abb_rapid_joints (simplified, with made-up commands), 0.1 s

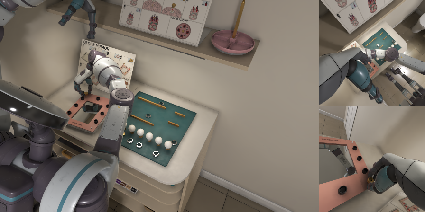R joints 115 -16 -82 40 114 -85 -82, 715 361 48, 0 -1 -100, -72 70 -1, 18, tips 21 37 154, 34 76 155, 9 76 155. L joints 162 39 -88 82 132 -115 45, 574 154 587, -68 0 -74, -71 27 65, 119, tips 21 14 152, 30 -130 154, 6 -130 154. Torso joints 353. Base. Camera -89 -512 1017, 65 28 -70, 42 -91 3
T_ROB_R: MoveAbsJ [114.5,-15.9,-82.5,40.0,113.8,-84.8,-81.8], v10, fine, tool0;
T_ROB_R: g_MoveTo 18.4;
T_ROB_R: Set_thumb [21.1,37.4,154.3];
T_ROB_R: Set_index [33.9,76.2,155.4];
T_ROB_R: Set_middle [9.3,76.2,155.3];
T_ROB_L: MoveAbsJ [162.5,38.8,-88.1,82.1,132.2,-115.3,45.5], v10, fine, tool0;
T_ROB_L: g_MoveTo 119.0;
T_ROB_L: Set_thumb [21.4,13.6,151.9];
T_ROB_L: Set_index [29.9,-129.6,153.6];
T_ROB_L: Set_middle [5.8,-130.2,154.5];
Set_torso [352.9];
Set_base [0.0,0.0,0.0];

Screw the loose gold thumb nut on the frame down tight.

T_ROB_R: MoveAbsJ [114.2,-11.4,-83.2,48.4,112.3,-76.9,-69.6], v400, fine, tool0;
T_ROB_R: g_MoveTo 0.7;
T_ROB_R: Set_thumb [23.1,58.4,147.3];
T_ROB_R: Set_index [32.9,68.2,152.4];
T_ROB_R: Set_middle [8.3,69.2,151.3];
T_ROB_L: MoveAbsJ [162.5,38.7,-88.1,82.0,132.2,-115.3,45.5], v10, fine, tool0;
Set_base [0.2,0.0,0.0];
